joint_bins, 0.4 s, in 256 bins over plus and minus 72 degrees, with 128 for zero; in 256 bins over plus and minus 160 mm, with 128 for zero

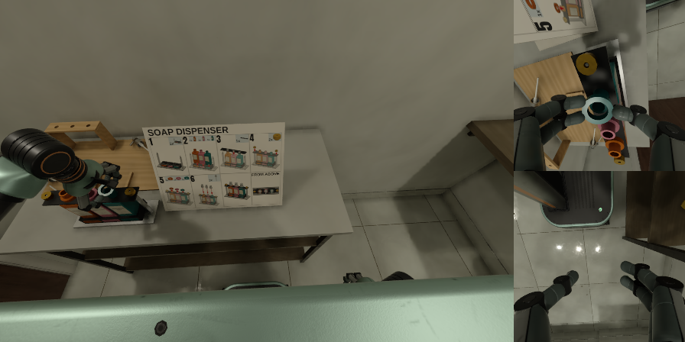R joints -58 31 134 17 -72 22, 129 -303 748, 0 0 -100, 100 0 0, 59, tips 0 -39 145, 12 38 146, -12 38 146. L joints -1 62 127 52 -100 13, 416 413 969, 20 16 -97, -94 30 -15, 33, tips 0 24 129, 12 -25 130, -12 -26 131. Torso joints 726. Base. Camera 122 -3 1475, 56 -3 -83, -5 -100 0

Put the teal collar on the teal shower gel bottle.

128 128 128 128 128 128 122 128 128 128 128 128 128 128 128 128 137 121 117 137 119 120 36 128 129 129 128 127 128 128 127 127 128 128 128 128
